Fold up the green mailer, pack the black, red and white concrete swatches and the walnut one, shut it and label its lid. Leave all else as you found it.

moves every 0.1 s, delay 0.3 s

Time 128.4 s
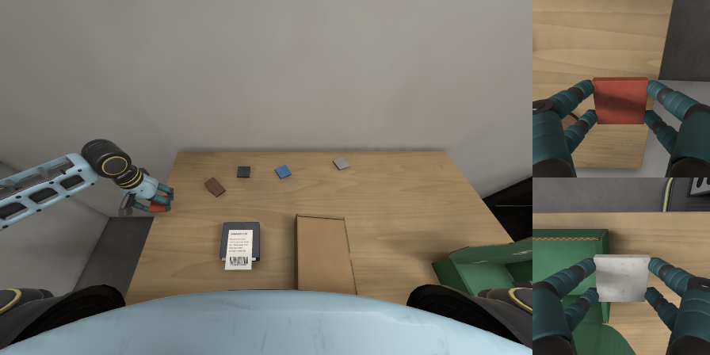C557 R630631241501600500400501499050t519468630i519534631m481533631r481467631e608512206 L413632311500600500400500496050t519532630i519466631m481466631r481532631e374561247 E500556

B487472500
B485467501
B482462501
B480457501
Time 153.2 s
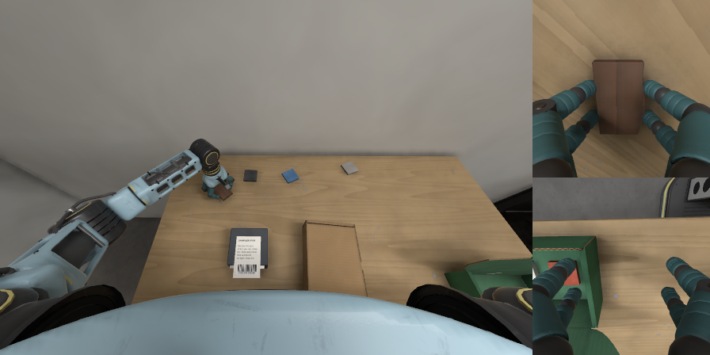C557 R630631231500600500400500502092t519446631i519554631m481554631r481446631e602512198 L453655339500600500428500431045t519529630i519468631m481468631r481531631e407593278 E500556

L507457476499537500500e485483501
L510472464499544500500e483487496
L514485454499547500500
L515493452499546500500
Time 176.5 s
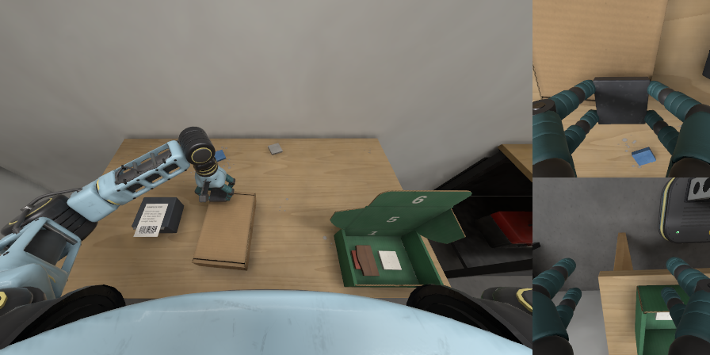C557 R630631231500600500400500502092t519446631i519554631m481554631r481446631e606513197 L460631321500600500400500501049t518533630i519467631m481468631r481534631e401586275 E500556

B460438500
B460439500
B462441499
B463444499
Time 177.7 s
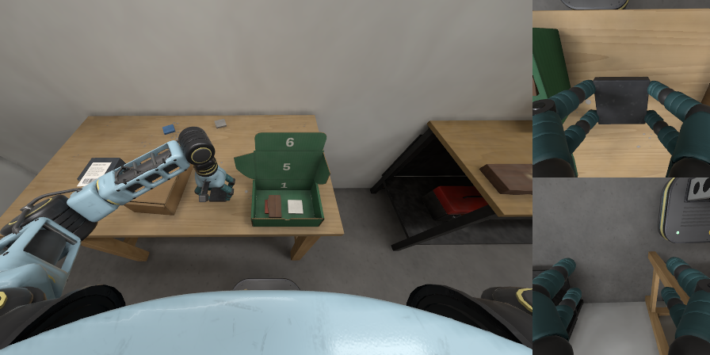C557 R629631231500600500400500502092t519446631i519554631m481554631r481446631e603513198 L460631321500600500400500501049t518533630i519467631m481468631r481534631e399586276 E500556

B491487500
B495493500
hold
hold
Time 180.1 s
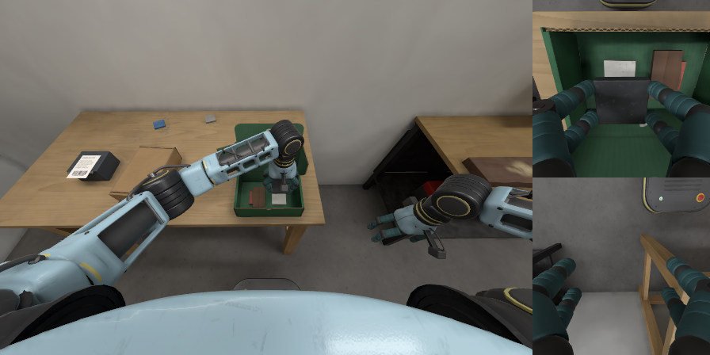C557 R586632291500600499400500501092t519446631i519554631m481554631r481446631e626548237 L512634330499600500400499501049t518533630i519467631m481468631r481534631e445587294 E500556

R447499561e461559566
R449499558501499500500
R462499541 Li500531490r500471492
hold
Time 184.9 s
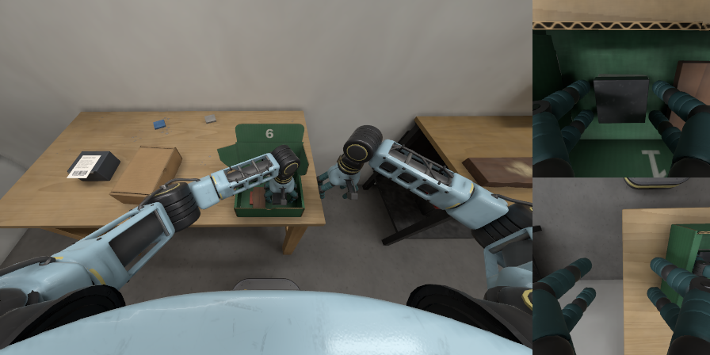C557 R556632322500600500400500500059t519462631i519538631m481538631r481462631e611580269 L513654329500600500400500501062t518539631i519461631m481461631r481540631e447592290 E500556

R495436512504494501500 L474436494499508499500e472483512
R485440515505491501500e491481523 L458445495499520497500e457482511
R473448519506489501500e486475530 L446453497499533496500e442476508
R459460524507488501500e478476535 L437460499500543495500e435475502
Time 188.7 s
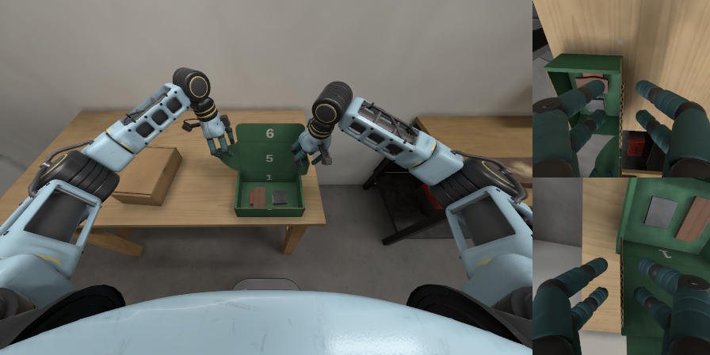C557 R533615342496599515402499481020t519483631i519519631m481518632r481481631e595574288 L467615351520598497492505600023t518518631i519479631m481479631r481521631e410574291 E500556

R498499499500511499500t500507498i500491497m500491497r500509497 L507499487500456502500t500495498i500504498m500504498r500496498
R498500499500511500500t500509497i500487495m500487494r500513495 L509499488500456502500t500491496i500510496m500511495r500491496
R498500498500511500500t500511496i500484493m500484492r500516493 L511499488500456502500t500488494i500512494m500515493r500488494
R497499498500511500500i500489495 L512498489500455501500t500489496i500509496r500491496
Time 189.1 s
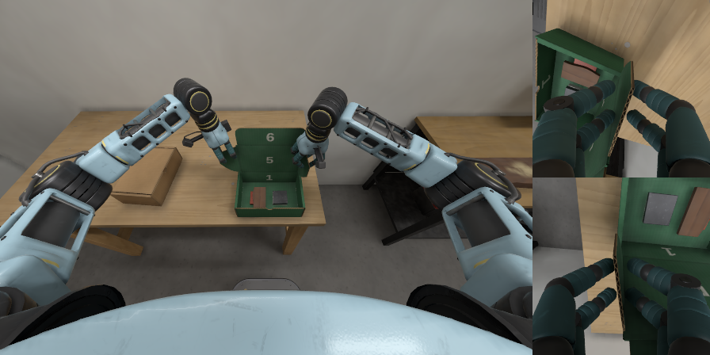C557 R532615342499599516400500492009t519488630i519513630m481511630r481488630e594575289 L468616347517598507447504585011t518515632i519487631m481485632r481513631e406576288 E500556

R497499498500510499500i500491496m500487494 L513498491500455501500i500506497m500514494r500494497
R497499498500510499500t500506498i500492497m500488495r500511495 L513498493500455502500t500492497
R497500499500511499500t500505498m500489495r500510495 L514498494499455502500
R497500499500511500500i500493497m500490495r500509496 L515498496500455502500t500494498i500502499m500509496r500499500
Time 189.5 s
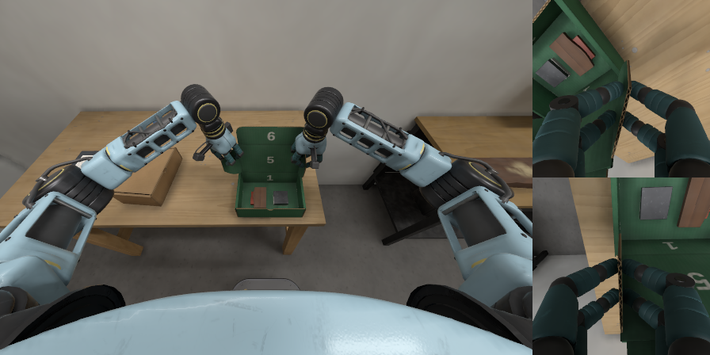C557 R531616342501599516400500505000t519492629i519507628m481507629r481493628e592575290 L471616344510599514413502549000t518511630i519495627m481488630r481504627e408578288 E500556

R497500498502510500500t500504499i500494498m500492497r500508497 L514499496501457502500t500496499i500501500m500506498r500501501
R498503491508507500500t500503499i500496498m500493497r500507497 L510502490508469500500t500497499i500499501m500504499r500502501
R499506483515504500500r500506497 L505505483515483500500
R500509477521502500500t500502499i500498499m500495498r500505498 L502508477521494499500t500498499i500499500m500502499
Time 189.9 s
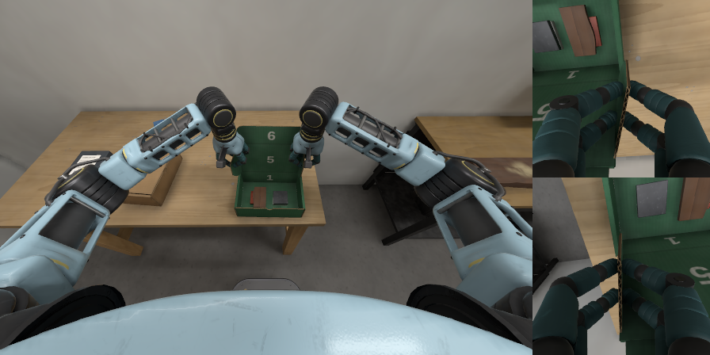C557 R530615342504599516402501518000t519492629i519507628m481507629r481492629e590576291 L476616342498599516400499494000t519510630i519495628m481489630r481505627e415581291 E500556

R500512475523500500500i500499500r500504499 L500510475523499500500t500496499i500501500m500503499r500501501
R501514476524500500500t500501500m500496498r500503499 L500512476523500499500m500504499r500500501
R501516478524500500500m500495498 L501513478523500500500i500501500m500505498r500499500
R500517479523500500500i500498499 L501515479523500500500t500495499
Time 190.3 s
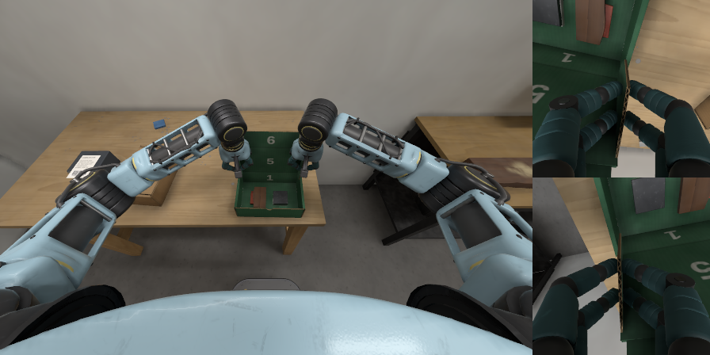C557 R530617337505594535402497521000t518492629i519507628m481508629r481492629e596578286 L477618337495593535402503480001t519511631i519494628m481489630r481507628e412585288 E500556

R500519480523500500500 L501516480524500500500t500497499i500499500m500504499r500501500
R500520481523500500500m500496498r500502499e509513483 L501518481524500499500t500498499m500502500r500502501
R501521482524500500500i500499500e507514483 L501519482524500499500i500498500m500501500r500503501e490511483
R501522484524500500500i500500501r500501499 L500520484523500499500t500499500i500497502r500503502
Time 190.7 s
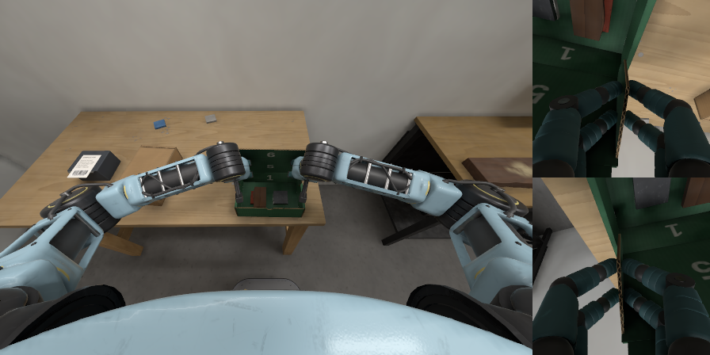C557 R530621332505583556402493520000t518491630i519507628m481508629r481493629e601582280 L477622332495583556402507481000t519510631i519494629m481490630r481507629e406589281 E500556

R501523485524500500500 L500521486523500500500i500497502m501500500r500503501
R501524487524500500500i500499499 L501522487524500500500
R500523488523499500500i500498499 L501521488523500500500i500498500
R500517491516499501500 L501515491517500500500r500501500
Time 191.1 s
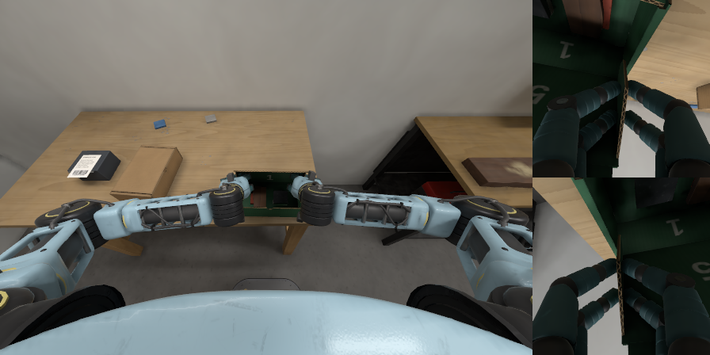C557 R530628326506562578402487517001t518491630i519508629m481509629r481493628e602587275 L477628326496562578402513484004t519510631i519490630m481489630r481510630e404593276 E500556

R500510494509499500500m500494498r500502500 Lt500499499i500499500
Rt500502499i500497499 Lm501500500r500501500
R500501498501500500500r500503499
Ri500498499 Lm500501500
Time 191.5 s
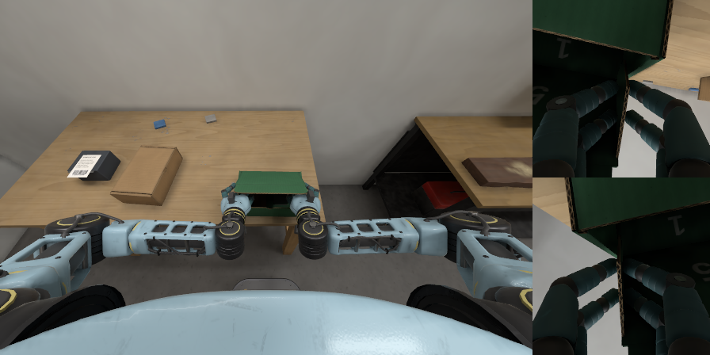C557 R530634324505545589402484513001t518491630i519508629m481508629r481492628e601592271 L477634324495545589402516487006t519511631i519489630m481489631r481511630e404597272 E500556

Ri500499499m500496498r500502499 Lt500496499i500503499m500503499r500498499
Li500504499m500504499r500496499
Rt500501499m500497499r500501499 Lt500494498i500506498m500506498r500494498
Rt500501500i500499500m500499500r500501500 Lt500492496i500509496m500511495r500491496
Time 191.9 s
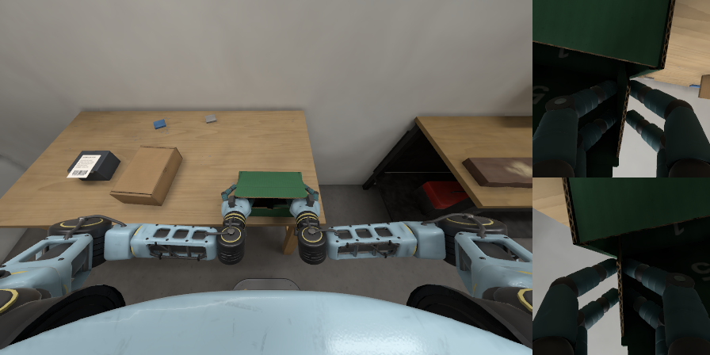C557 R530634323505544590402483513000t518491630i519508629m481508629r481492629e601592271 L477634323495544590402516487006t519511631i519489630m481489631r481512630e404597271 E500556

Rt500499500i500501500m500501500r500499500 Lt500492496i500508496r500492496
Rt500497500i500503500m500503500r500497500 Lt500492497i500507497m500511495r500493498
Rt500495500i500505500m500505500r500495500 Lr500494498
Rt500481501i500518502m500518501r500482502
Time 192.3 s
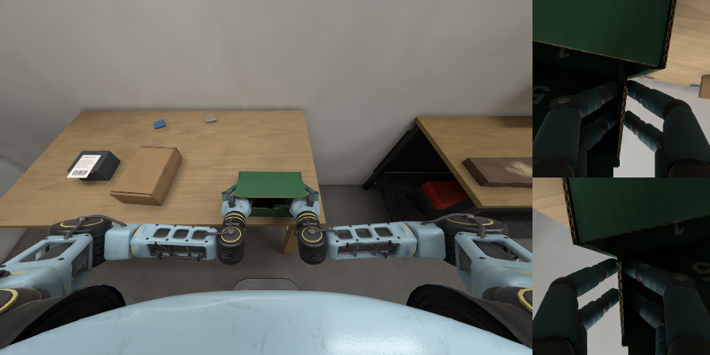C557 R529634323505544590402483513001t518491630i519508629m481509630r481492629e601592271 L477634323495544590402516487000t519509630i519494629m481491630r481506628e404597271 E500556

R500500499t500470501i500530502m500529501r500470502 Li500507497
Rt500464501i500539502m500538501r500461502
Rt500462500i500542501m500541501r500458501
Rt500476500i500528500m500534499r500472500
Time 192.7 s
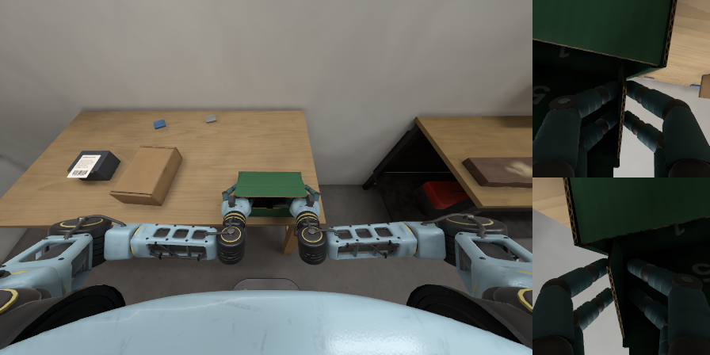C557 R530634323505544590402484513034t518473631i519523630m481524631r481477631e601592271 L477634323495544590402516487000t519508630i519494629m481491630r481506628e404597271 E500556

Rt500486500i500519499m500530495r500481499
Rt500495500m500521493
Rm500515493r500496499
Rt500499499m500509495
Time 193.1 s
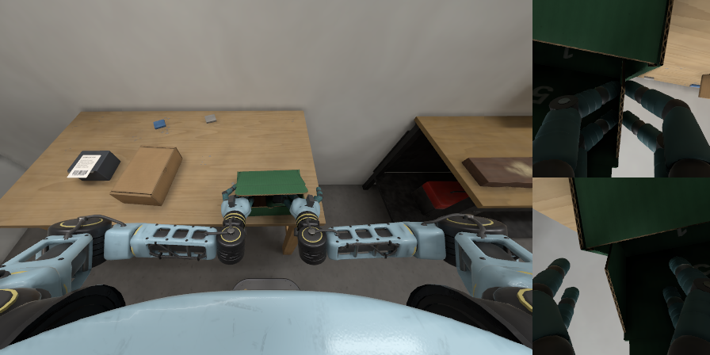C557 R530634323505544590402484513111t518436632i519563632m481568631r481436632e601592271 L477634324495544590402516487000t519508630i519493629m481491630r481506629e404597271 E500556

R500499497m500505497
R500496485502498498500m500501500
R501494471504497495500m500499501
R502492459505495492500m500494503e503504491
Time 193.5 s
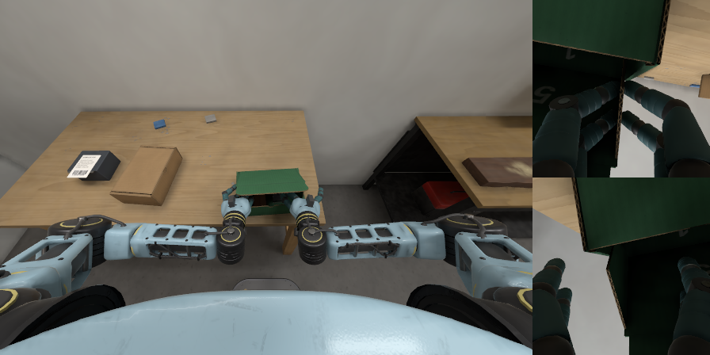C557 R530634323505544590402484513112t518434631i519566631m481575627r481434631e601592271 L477634324495544590402516487000t519508630i519493629m481491630r481506629e404597271 E500556

R506492457506495492500m500491504e505502490
R523496469505497494500m500492503e519490485
R543500483505499497500m500494502e534476477
R559503495e545461471
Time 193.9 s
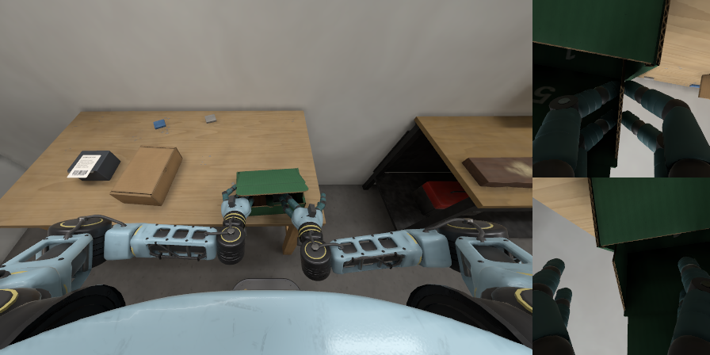C557 R530632312503540592401490508112t518434631i519566631m481572629r481434631e603593268 L477634324495544590402516487000t519508630i519493629m481491630r481506629e404597271 E500556

R563503504
R550502523499500500500
R532500544495500500500
R518497560490500500500
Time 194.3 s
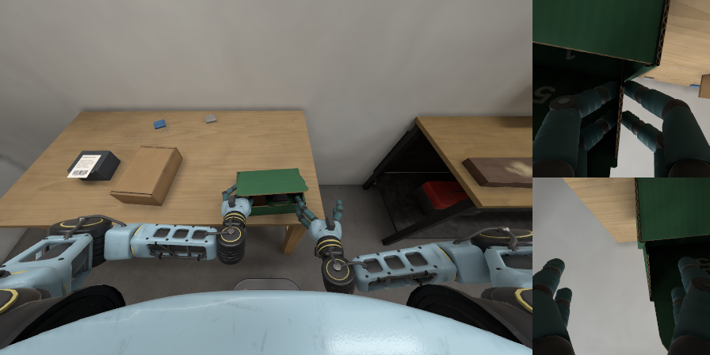C557 R549632310503536593400492506112t518434631i519566631m481566631r481434631e615583259 L477634324495544590402516487000t519508630i519493629m481491630r481506629e404597272 E500556

R511493565485501500500 Lt500496499i500504499m500506498r500497499
R507480557474504501500 Lt500495498i500506497m500507497r500496498
R505466544463506502500e500465525 Lt500494498i500507497m500509497r500494498
R502454529454507503500 Lt500493497i500509496m500510496r500493497
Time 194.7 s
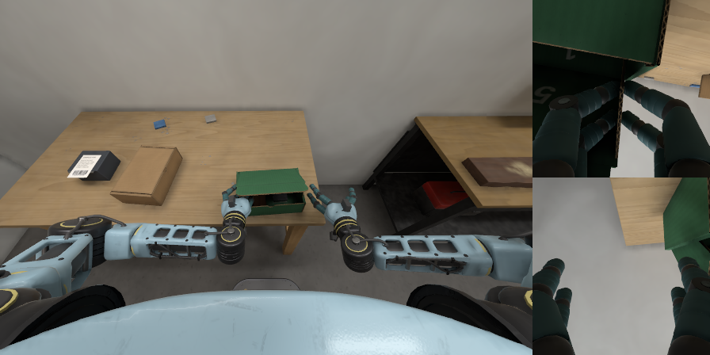C557 R556632329504547588401494508112t518434631i519566631m481566631r481434631e619574259 L477634323495544590402516487000t519508631i519493629m481491630r481506629e404597272 E500556

R499449518450508504500
R490444505454514510500 Lm500510495
R480439495462524515500
R470439486472536518500
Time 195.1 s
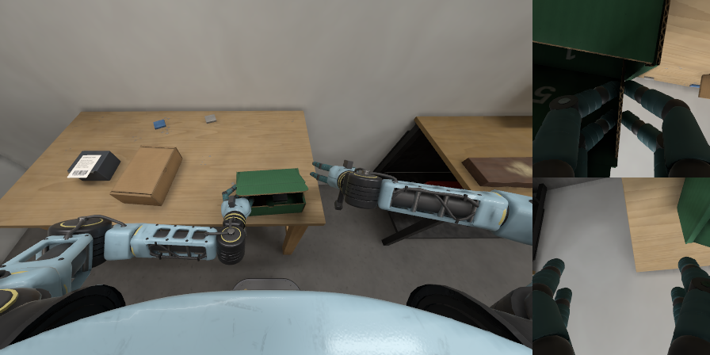C557 R558621338509579561402497518112t518434631i519566631m481566631r481434631e618563268 L477634323495544590402516487000t519508630i519493629m481491630r481506629e404597272 E500556

R462443480480545518500e473485535
R452456477485551516500e468488536
R442472477487554514500e461494538
R435488479487555511500e452499540
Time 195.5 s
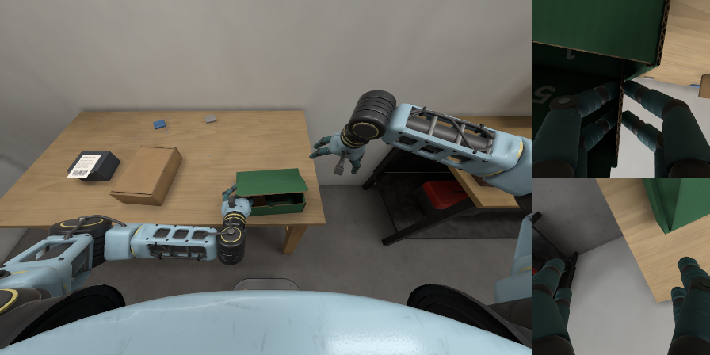C557 R548600334505597524419490558112t518434631i519566631m481566631r481434631e611557280 L477634323495544590402516487000t519508630i519493629m481491630r481506629e404597271 E500556

R430498482487555509500
R430509487489549507500
R432519493491541505500
R448528497494528503500
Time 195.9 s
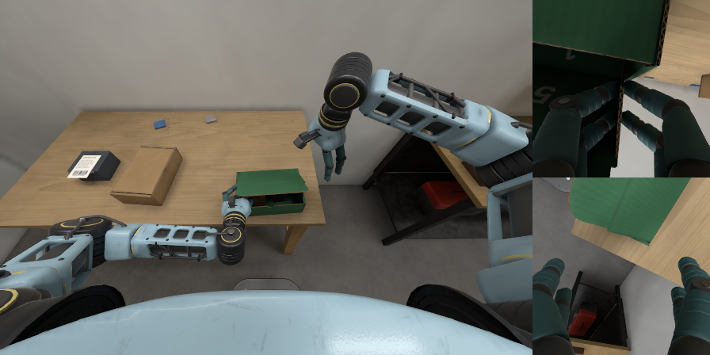C557 R530595328502600510463492592112t518434631i519566631m481566631r481434631e597555292 L477634323495544590402516487000t519508630i519493629m481491630r481506629e404597271 E500556

R469532499
R487527499499506501500
hold
hold
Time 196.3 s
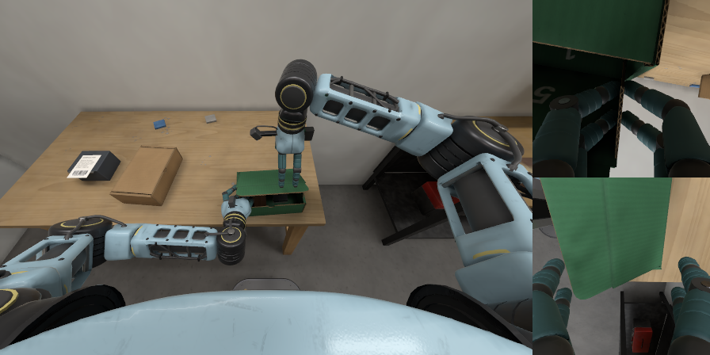C557 R512603327500600500500500600112t518434631i519566631m481566631r481434631e582559299 L477634323495544590402516487000t519508630i519493629m481491630r481505628e405597271 E500556

hold
hold
R501502501500497500500 Lt500494498i500508497m500509496
R501504502500495500500 L501500497t500498499i500503499m500504499r500497499
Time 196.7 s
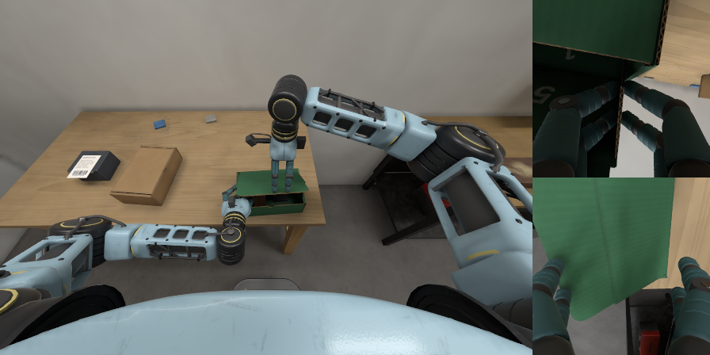C557 R511607327500600500502500600112t518434631i519566631m481566631r481434631e581561299 L477634323495544590402516487000t519508630i519493629m481491630r481505628e404597271 E500556

R500505502500493500500 L502497486502500502500t500501500i500499500m500499500r500501500
R500505502500493500500 L503495471504500505500t500503500i500497500m500497500r500503500
L504492460505500508500t500504500i500495500m500496500r500504500
L501492457506499508500t500513500i500486501m500487500r500514501e509512494
L482495467505499506500t500528499i500474502m500476501r500526502e490499491
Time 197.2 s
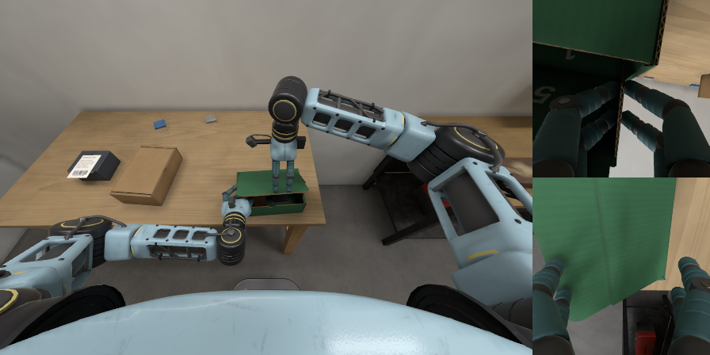C557 R511608327500600500496500600112t518434631i519566631m481566631r481434631e581562299 L477634321495543590402515487001t519510631i519492629m481489631r481507629e405598270 E500556

Rr500499500 L460499480504499503500t500533500i500465502m500467501r500536502e467483486
L441503492503500502500t500535500i500460501m500461500r500541501e450469479
L436503502t500530500i500468500m500469500r500533501e447460477
R499500499 L448502522499499500500i500476498m500477498r500525499e459461486
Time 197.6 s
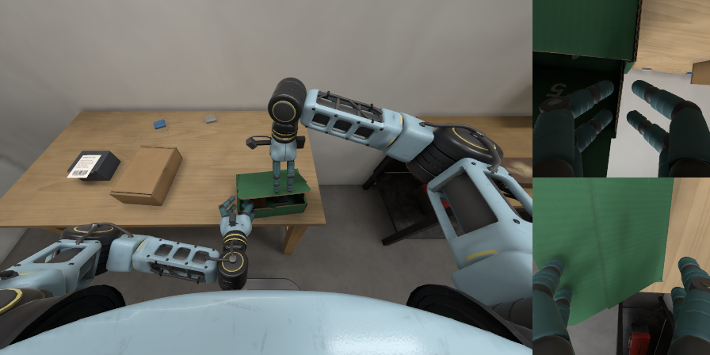C557 R510608328500600500493500600112t518434631i519566631m481566631r481434631e581562299 L473631309492537592401508488050t519536631i519470632m481468632r481529631e402599267 E500556

L465499543494499499500e474465498
L480497560490499499500i500493499m500494499e486470510
L487495567485500500500t500501500
L491488565475502500500
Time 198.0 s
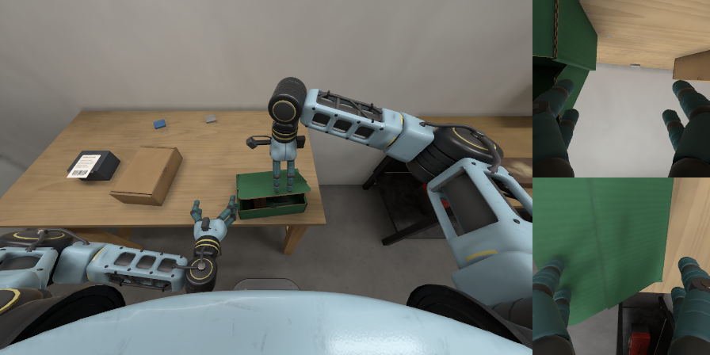C557 R511608328500600500493500600112t518434631i519566631m481566631r481434631e581562299 L457632312492537593401507488110t519565631i519438632m481438632r481562632e389586262 E500556

L496481559464503500500
L502475551456504499500
R501501497 L511474544452505498500
R501508493r500500499 L524478538450505496500
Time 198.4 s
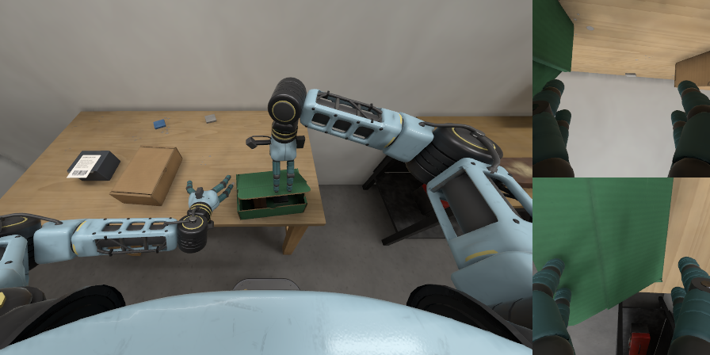C557 R511608328500600500493500600112t518434631i519566631m481566631r481434631e581562299 L451631336491559580401503487112t519566631i519434631m481434631r481566631e386576268 E500556

R502516488e506505497 L537484533450504495500
R502522484 L552493528451503495500
R503525483 L562501522455502495500
R503526483 L568510515464501496500
